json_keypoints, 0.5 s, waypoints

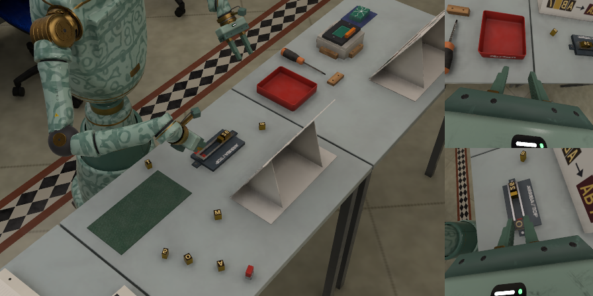R 482 -173 99, 18 62 -76, 96 -27 1, 20. L 431 285 111, 64 -30 -70, -42 -91 0, 42. Base. Camera 1149 -1353 1474, -31 62 -72, 90 43 -1
{"right": {"points": [460.8, -248.0, 190.6, 463.2, -168.0, 99.0, 501.7, -178.8, 99.3]}, "left": {"points": [353.5, 321.0, 195.5, 417.7, 256.7, 111.2, 443.9, 312.9, 111.1]}, "base": [0.0, 0.0, 0.000]}

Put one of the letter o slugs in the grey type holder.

{"right": {"points": [480.5, -162.6, 165.1, 491.3, -84.4, 74.1, 511.5, -89.7, 74.4]}, "left": {"points": [353.1, 321.0, 195.6, 417.4, 256.7, 111.4, 443.6, 312.9, 111.2]}, "base": [-0.1, -0.1, 0.000]}
